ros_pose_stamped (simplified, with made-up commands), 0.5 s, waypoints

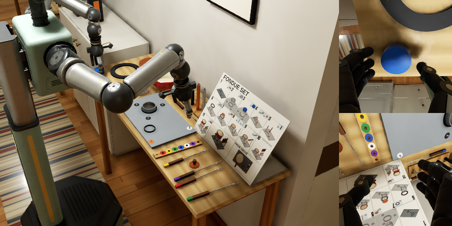R 483 -424 201, 25 24 -94, 13 95 27, 79, tips 0 -49 145, 23 47 147, 0 47 147, -23 47 146. L 383 358 41, 0 4 -100, -14 -99 -4, 76, tips 0 48 145, 23 -46 147, 0 -46 147, -23 -46 147. Base. Camera -223 -1559 1135, 39 71 -59, 87 -49 -1
right_pose: {position: {x: 0.4832, y: -0.4243, z: 0.2007}, orientation: {x: 0.081, y: 0.982, z: 0.130, w: 0.115}}
right_gripper: {position: 0.0788}
right_thumb: {thumb_x: 0.0000, thumb_y: -0.0491, thumb_z: 0.1447}
right_index: {index_x: 0.0230, index_y: 0.0469, index_z: 0.1466}
right_middle: {middle_x: 0.0000, middle_y: 0.0474, middle_z: 0.1466}
right_ring: {ring_x: -0.0230, ring_y: 0.0466, ring_z: 0.1463}
left_pose: {position: {x: 0.3828, y: 0.3578, z: 0.0413}, orientation: {x: -0.997, y: 0.069, z: 0.001, w: 0.021}}
left_gripper: {position: 0.0761}
left_thumb: {thumb_x: 0.0000, thumb_y: 0.0478, thumb_z: 0.1450}
left_index: {index_x: 0.0230, index_y: -0.0460, index_z: 0.1469}
left_middle: {middle_x: 0.0000, middle_y: -0.0460, middle_z: 0.1469}
left_ring: {ring_x: -0.0230, ring_y: -0.0460, ring_z: 0.1469}
base: {forward: 0.0000, left: 0.0000, turn_left: 0.000}

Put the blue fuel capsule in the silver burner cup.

right_pose: {position: {x: 0.4833, y: -0.4241, z: 0.2013}, orientation: {x: 0.081, y: 0.982, z: 0.129, w: 0.115}}
right_gripper: {position: 0.0784}
right_thumb: {thumb_x: 0.0000, thumb_y: -0.0490, thumb_z: 0.1448}
right_index: {index_x: 0.0230, index_y: 0.0469, index_z: 0.1467}
right_ring: {ring_x: -0.0230, ring_y: 0.0470, ring_z: 0.1463}
left_pose: {position: {x: 0.3828, y: 0.3584, z: 0.0286}, orientation: {x: -0.998, y: 0.068, z: 0.001, w: 0.020}}
left_gripper: {position: 0.0731}
left_thumb: {thumb_x: 0.0000, thumb_y: 0.0448, thumb_z: 0.1450}
left_index: {index_x: 0.0230, index_y: -0.0430, index_z: 0.1469}
left_middle: {middle_x: 0.0000, middle_y: -0.0430, middle_z: 0.1469}
left_ring: {ring_x: -0.0230, ring_y: -0.0430, ring_z: 0.1469}
base: {forward: -0.0001, left: 0.0001, turn_left: 0.000}
